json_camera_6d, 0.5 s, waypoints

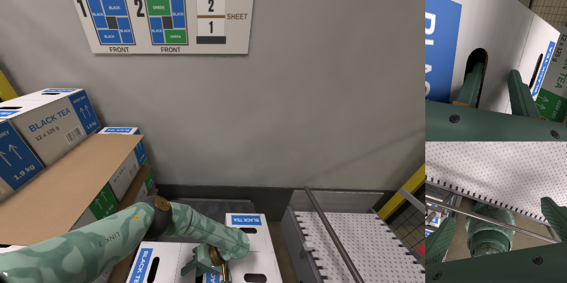R 474 248 74, -1 84 55, 54 47 -70, 110. L -81 450 551, -73 65 22, -67 -63 -39, 33. Base. Head 17 33. Camera 994, 0 -84 -55
{"right": {"position": [0.474, 0.248, 0.074], "rotation": [0.844, -0.290, 0.450, 0.536, 0.467, -0.703], "gripper": 0.110}, "left": {"position": [-0.081, 0.450, 0.551], "rotation": [0.113, 0.430, -0.896, -0.673, -0.630, -0.387], "gripper": 0.033}, "base": [0.000, 0.000, 0.000], "head": [0.298, 0.580]}

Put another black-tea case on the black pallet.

{"right": {"position": [0.475, 0.249, 0.073], "rotation": [0.845, -0.290, 0.450, 0.535, 0.468, -0.703], "gripper": 0.110}, "left": {"position": [-0.078, 0.464, 0.558], "rotation": [0.116, 0.436, -0.892, -0.646, -0.650, -0.401], "gripper": 0.029}, "base": [0.000, 0.000, 0.000], "head": [0.297, 0.577]}
